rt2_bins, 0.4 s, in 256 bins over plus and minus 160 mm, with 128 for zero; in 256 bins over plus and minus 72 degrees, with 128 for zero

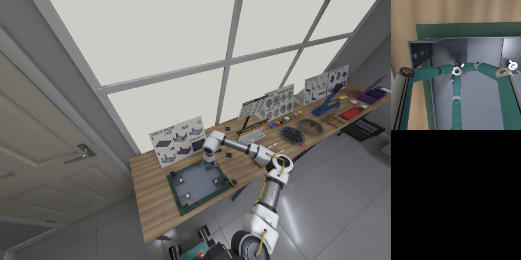R 523 -327 52, 6 -6 -100, -86 51 -8, 12, tips 0 -11 200, 13 7 200, -9 7 199. Base. Camera 164 -44 966, 59 -29 -75, -44 -90 0

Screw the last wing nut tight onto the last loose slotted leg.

0 128 128 126 128 128 128 255 128 128 128 128 128 128 128 128 128 128 128 128
